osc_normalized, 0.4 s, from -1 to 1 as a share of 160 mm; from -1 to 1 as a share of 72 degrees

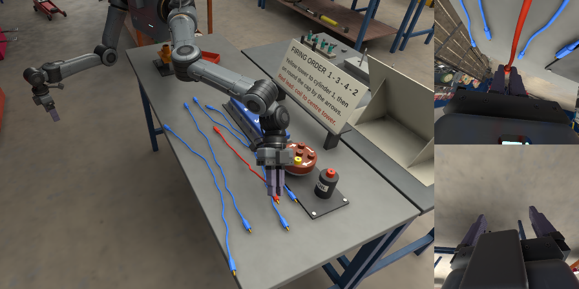R 577 -189 673, 0 0 -100, 0 -100 0, 94. L 287 958 894, 50 54 -67, -86 42 -30, 14. Base. Camera 745 1220 1553, -49 -54 -69, -74 67 0

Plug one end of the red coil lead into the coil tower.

[0.000, 0.000, 0.000, 0.000, 0.000, 0.000, -1.00, -0.088, 0.023, 0.157, -0.198, -0.231, 0.379, 1.00, 0.000, 0.000, 0.000]
